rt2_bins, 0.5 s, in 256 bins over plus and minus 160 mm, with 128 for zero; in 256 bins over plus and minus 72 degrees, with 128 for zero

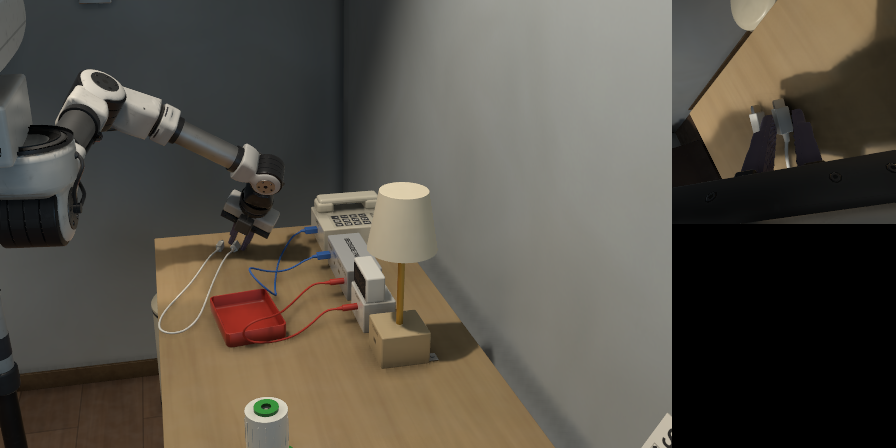R 569 500 775, -24 49 -84, 84 -33 -43, 19. Base. Camera 430 -1141 1494, 20 90 -38, 98 -21 0

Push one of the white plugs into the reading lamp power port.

0 123 130 125 126 125 128 221 128 128 128
